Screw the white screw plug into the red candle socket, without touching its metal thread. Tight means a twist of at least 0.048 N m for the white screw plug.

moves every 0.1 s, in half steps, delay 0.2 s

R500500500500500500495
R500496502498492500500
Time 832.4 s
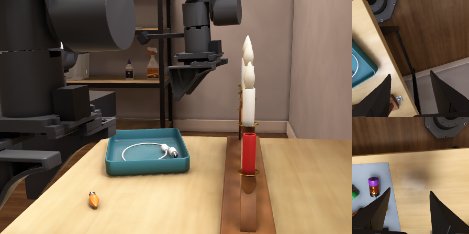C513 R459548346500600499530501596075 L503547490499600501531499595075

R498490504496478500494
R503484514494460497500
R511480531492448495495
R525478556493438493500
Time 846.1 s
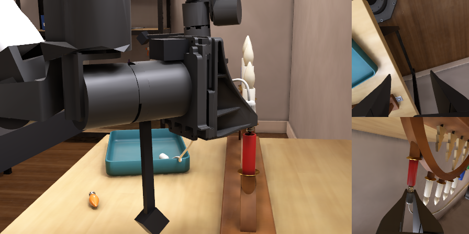C513 R524533367583504555445499583013 L503547490499600501531499595075

R492538499501500506500
R488552499503500510500
R484566501503500514500
R484570501505500516500
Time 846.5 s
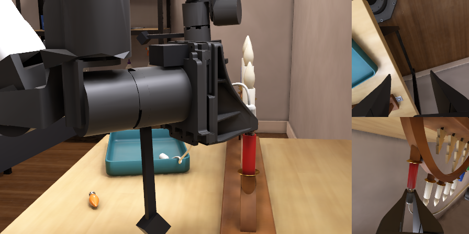C513 R524534367583503555445499583013 L503547490499600501531499595075

hold
hold
R478568500506502525500
R472568500506500525500
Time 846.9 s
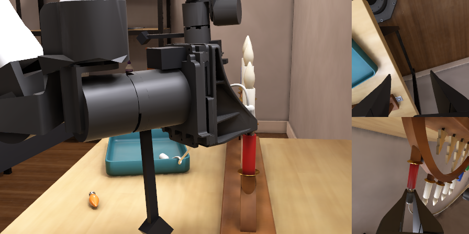C513 R524534367583502556444501583013 L503547490499600501531499595075

R475566508506502527500
R483564515
R487568515
R491574507506500525500
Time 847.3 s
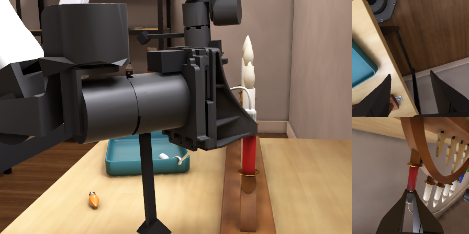C513 R524536368583503555445500584013 L503547490499600501531499595075

R488574501
R482572496506498525500
R482562502504498520500
R481552510504498518500
R481550510504500518500
R481550506
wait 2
R483540507503510514500
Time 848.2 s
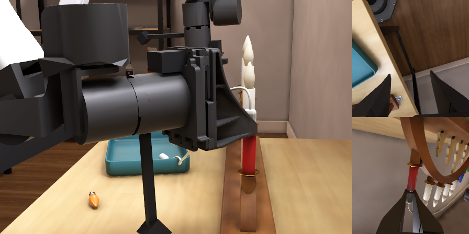C513 R524535368583503555445500583013 L503547490499600501531499595075

R488532505503522510500
R488530503501534510500
R488530503501540510500
R486530501501546512500
R486530501501548512500
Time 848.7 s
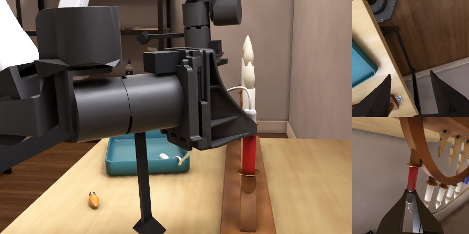C513 R524536368590502543457500590013 L503547490499600501531499595075

R484528499499550512500
R484526499499552510500
R482526498499552510500
R482526496499552510500
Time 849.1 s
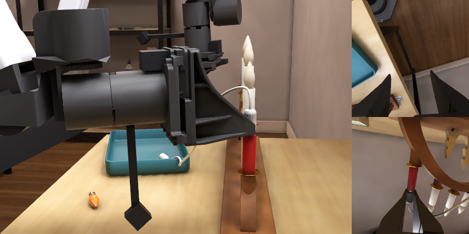C513 R524536368599502516484501599013 L503547490499600501531499595075

R484534497499554514500
R486542497499554516500
R486542497497556514500
R484540499497556512500
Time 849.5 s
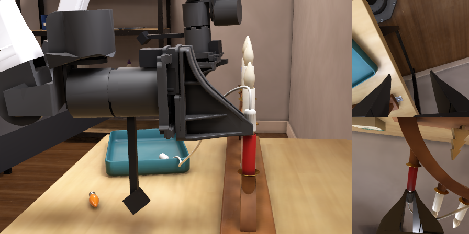C513 R525536367599503485515501599013 L503547490499600501531499595075

R484538499497556512500
R482536498497556512500
R482534498497554510500
R482530498497550510500
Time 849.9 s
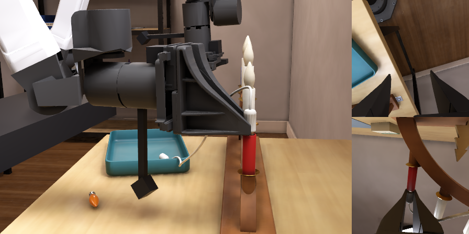C513 R525536367590502456544502590013 L503547490499600501531499595075

R484522501497544508500
R486514503500536504500
R486512503
R486514503500516504500
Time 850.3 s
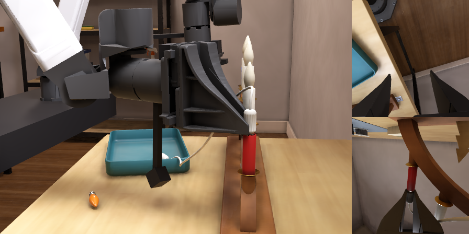C513 R525535367577502436564503577013 L503547490499600501531499595075

hold
hold
R486514505
hold
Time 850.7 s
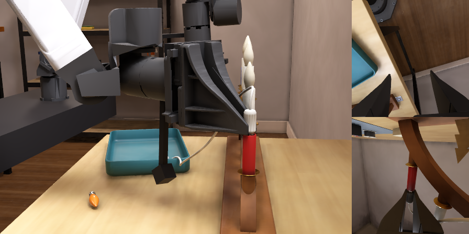C513 R525535367573502432568503573013 L503547490499600501531499595075

R486514503500508504514
hold
hold
hold
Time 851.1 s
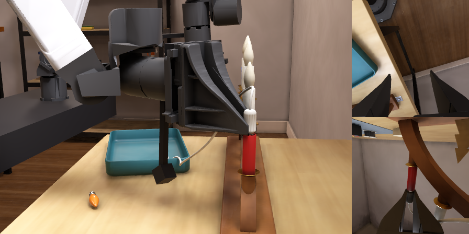C513 R524535366573502431569503573026 L503547490499600501531499595075

R494514503500500504500
R500508500503482506500
R504504498509460511500
R500500500513440517500
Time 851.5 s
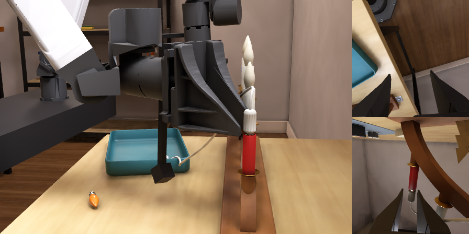C513 R524535366572502431569503572027 L503547490499600501531499595075

R498490496514432519500
R494486497514424521500
R494486501514416523500
R500476504510412523500
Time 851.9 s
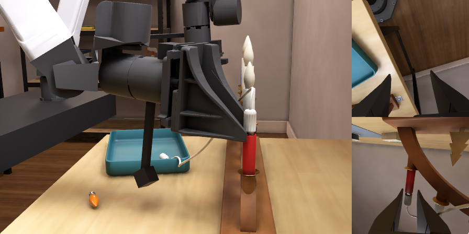C513 R525537367590514460540504591027 L503547490499600501531499595075

R504468502504410520500
R502480502502410522500
R498492500500410524500
R496494498496410522500
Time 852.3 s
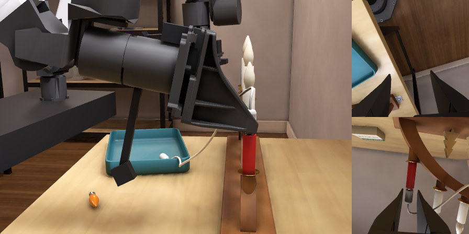C513 R525535368595529510489500599027 L503547490499600501531499595075

R494498497494412522500
R490500497492418519500
R488500497493428515500
R488498499495440510500
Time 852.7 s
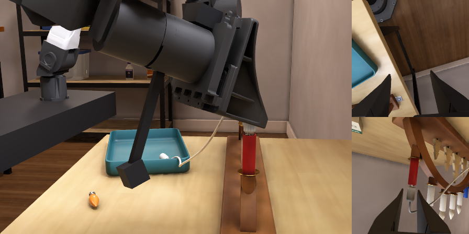C513 R525533368572542555440499580027 L503547490499600501531499595075

R490498499495454508500
R494496499498472504500
hold
hold
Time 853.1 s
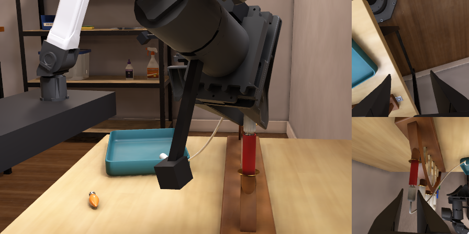C513 R523533368547549574417496556027 L503547490499600501531499595075

hold
R498510500502498500500
R492514505502498502500
R491514507500498502500
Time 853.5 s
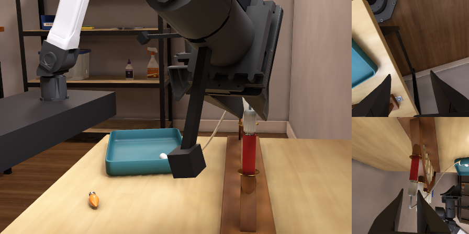C513 R523530368546549575415499553027 L503547490499600501531499595075

R492508505
hold
hold
hold
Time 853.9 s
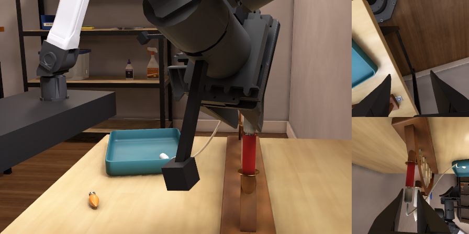C513 R522533369544549575415496552027 L503547490499600501531499595075

R504494504500498498500
R503502506500498502500
R506504505
R508504503500500500500
hold
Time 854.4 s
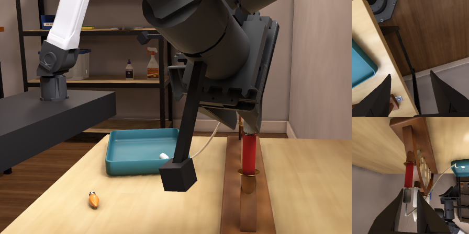C513 R522532369543549575415495552027 L503547490499600501531499595075

hold
R504514504500500502483
hold
hold
hold
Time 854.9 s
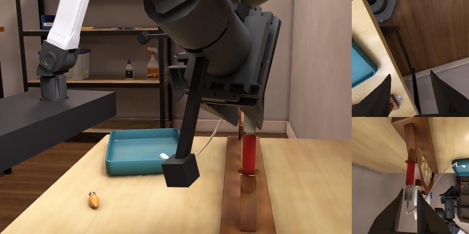C513 R523532369544550575415497553015 L503547490499600501531499595075

R499512506502500504500
R497504506500512502496
R498498504498526502500
R496502504496544504500
R493510505497558506500
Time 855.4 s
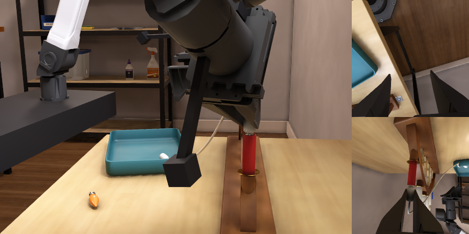C513 R523531369548549573417498556013 L503547490499600501531499595075

R490516505499566508500
R488518503499572508500
R488516503499574508500
R490512501499576506500
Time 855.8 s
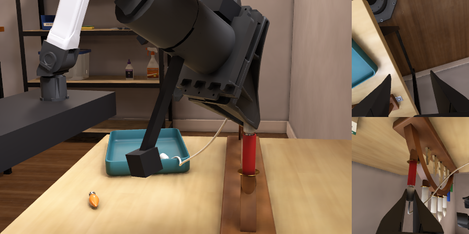C513 R524531368569550552440499580013 L503547490499600501531499595075

R492506499498578504500
R496500498498578502500
R500504496496578502500
R502512496496578504500
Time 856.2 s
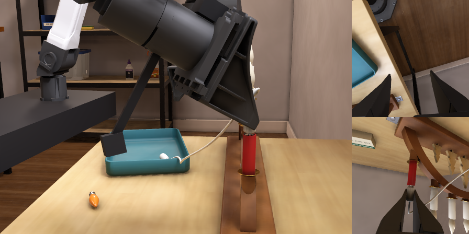C513 R524534368583553516482499598013 L503547490499600501531499595075

R502512496496578504500
R502510496496576502500
R500510498496572502500
R498508498496564502500
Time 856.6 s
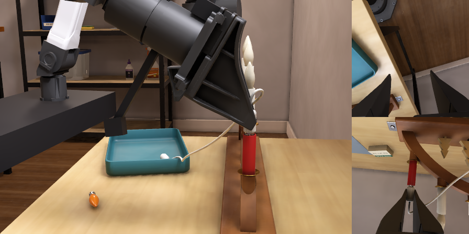C513 R524534367581554477527501596013 L503547490499600501531499595075

R498508498496554502500
R498508500498542502500
R498508500498526502500
hold
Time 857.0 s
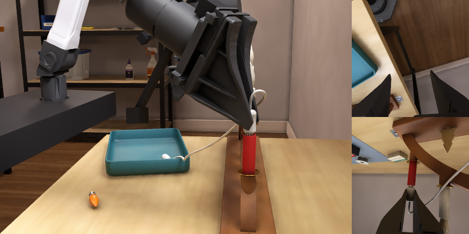C513 R524534366567553448559503580013 L503547490499600501531499595075

hold
hold
hold
hold
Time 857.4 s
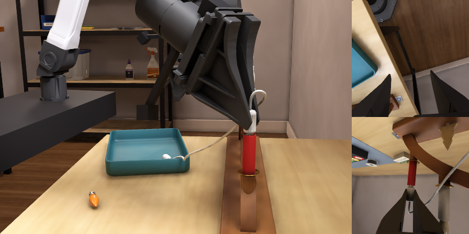C513 R524534366563553444565503576013 L503547490499600501531499595075

hold
hold
hold
hold
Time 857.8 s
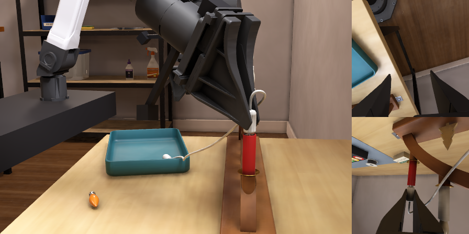C513 R524534366563553444565503576013 L503547490499600501531499595075

hold
hold
hold
hold
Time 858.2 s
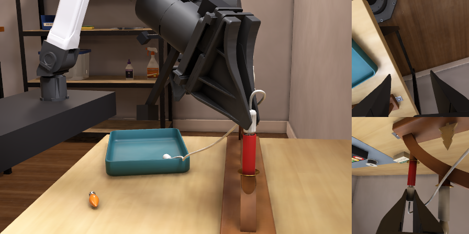C513 R524534366563553444565503576013 L503547490499600501531499595075

hold
hold
R500510502498504502514
hold
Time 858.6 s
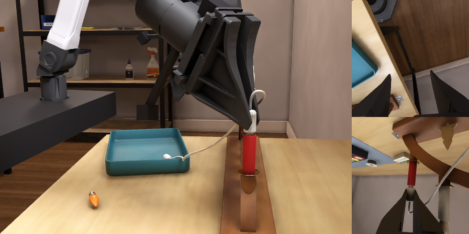C513 R524534366563553444565503576013 L503547490499600501531499595075

hold
hold
hold
hold
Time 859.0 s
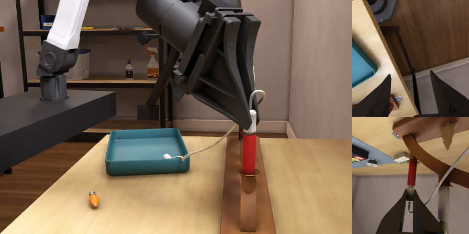C513 R524534366563553443566503575024 L503547490499600501531499595075

R500508502500498502500
R500504500502484500500
R500496500502466498500
R496494502504446498500
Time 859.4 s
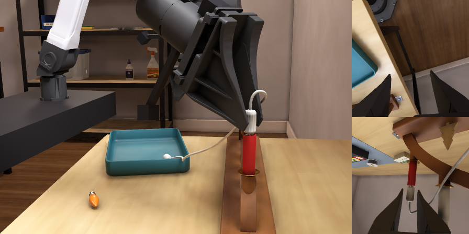C513 R524534366563553443566503575027 L503547490499600501531499595075

R498484498504434496500
R502476500505422494500
R504476502503416492500
R504486504505412494500
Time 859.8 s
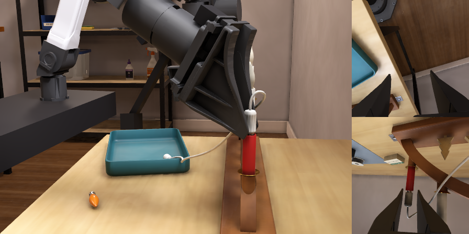C513 R523536366576555467539502592027 L503547490499600501531499595075

R504498504504410496500
R500498504506410497500
R498496502507412495500
R500496500507412495500
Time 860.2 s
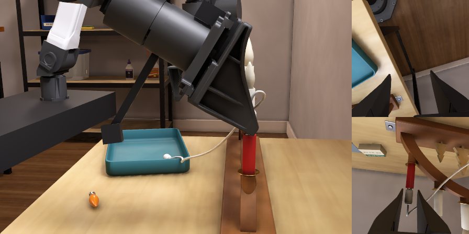C513 R524535368583555511487499599027 L503547490499600501531499595075

R498498500506414497500
R496500500506420499500
R496498500506430499500
R496498500506442499500
